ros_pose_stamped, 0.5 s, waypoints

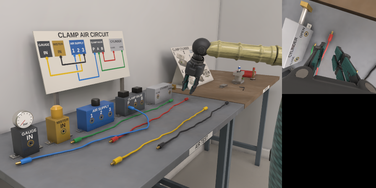R 760 -489 86, 34 -13 -93, -92 -25 -30, 32. Camera 52 607 377, 67 -70 -25, -72 -69 0
pose: {position: {x: 0.7599, y: -0.4894, z: 0.0857}, orientation: {x: -0.772, y: 0.609, z: -0.176, w: 0.054}}
gripper: {position: 0.0316}

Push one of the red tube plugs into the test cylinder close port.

pose: {position: {x: 0.7964, y: -0.5111, z: 0.0372}, orientation: {x: -0.775, y: 0.632, z: -0.005, w: 0.000}}
